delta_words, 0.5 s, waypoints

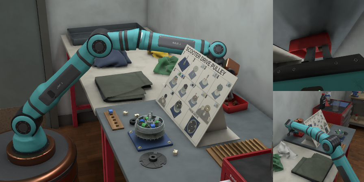R 423 761 1578, 22 83 -52, 92 0 39, 20. Base. Camera 786, 0 42 91, 100 1 0

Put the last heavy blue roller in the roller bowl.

R left 33 up 84 away 17 cw 2 tipleft 1 B500500500
